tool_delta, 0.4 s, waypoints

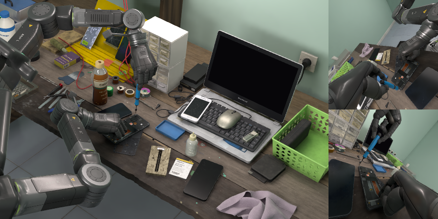R -66 1247 1377, 40 91 13, 90 -42 12, 0, tips 21 44 80, 19 41 121, 6 43 74, -10 40 66, -22 38 60. L -7 1122 1501, 0 100 0, -40 0 92, 2, tips 15 -35 124, 18 -58 126, 6 -45 62, -10 -43 56, -22 -42 51. Camera 1264, 4 63 77, 100 -7 0

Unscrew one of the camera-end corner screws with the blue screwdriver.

R500500502t500500500i499502500m500500500r500500500l500500501 L500500500500500500498t504478492i502524489m500501501r500500500l500500500
